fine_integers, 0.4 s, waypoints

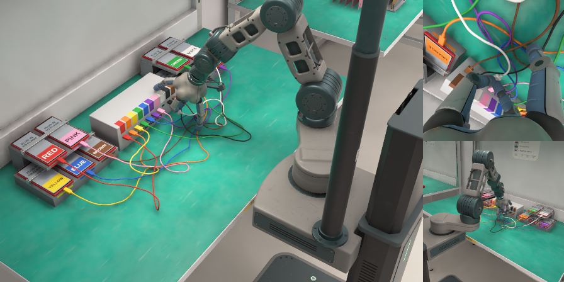R 597 -70 70, 47 0 -88, 0 100 0, 0, tips 0 -7 157, 95 0 156, 0 9 158, -95 0 156. Base. Camera -368 1107 1201, 44 -63 -64, -82 -58 0
59664,-7031,7016,-7,26495,-20,0,0,-695,15656,9545,0,15639,0,876,15753,-9516,0,15631,0,0,0

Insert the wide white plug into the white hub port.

60282,-7054,6909,-32,26476,157,0,0,703,14767,9647,0,15624,0,-1432,14242,-9609,0,15597,0,0,0
